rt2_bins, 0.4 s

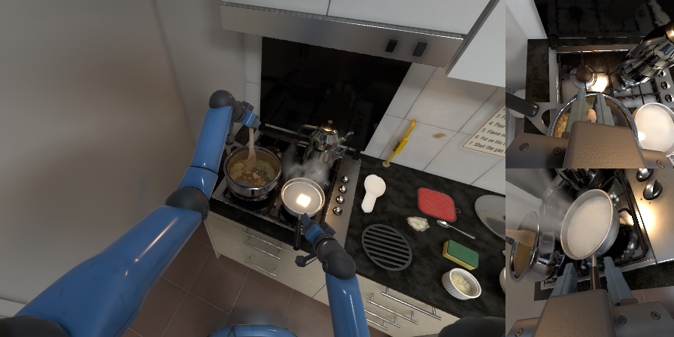R 463 -197 200, 82 8 -57, -32 -76 -56, 42. L 793 -6 365, 52 -43 -74, -64 -77 0, 14. Base. Head 0 50. Camera 108 0 911, 64 0 -77, 0 -100 0

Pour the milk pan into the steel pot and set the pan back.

0 128 128 128 128 128 128 140 114 167 128 128 128 128 254 128 128 128 128 128
